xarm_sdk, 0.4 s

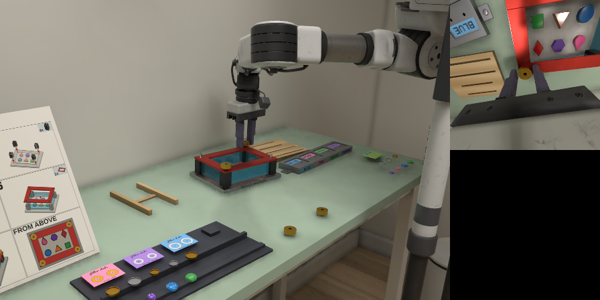R 671 80 74, 1 0 -100, 7 100 0, 32. Base. Camera -189 1127 499, 63 -71 -32, -74 -67 3
arm.set_servo_cartesian([671.3, 79.8, 73.6, 179.8, 0.4, 176.3])
arm.set_gripper_position(247)
base.move(0.0, 0.0, 0.0)

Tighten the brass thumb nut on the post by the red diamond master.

arm.set_servo_cartesian([671.3, 79.8, 73.6, 180.1, 0.5, 231.9])
